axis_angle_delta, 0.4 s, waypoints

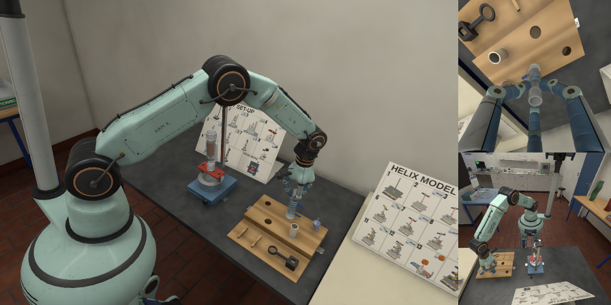R 512 -292 862, 0 0 -100, 84 55 0, 17, tips 0 -16 147, 15 9 147, -15 9 147. Base. Camera -209 -571 1551, 63 52 -58, 67 -74 5

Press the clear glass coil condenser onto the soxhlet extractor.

position: 0.0 0.0 1.7; gripper: 0.0; thumb: 0.0 2.1 -1.3; index: -2.7 -1.6 -2.0; middle: 2.8 -1.6 -2.1
base: 0.0 0.0 0.0
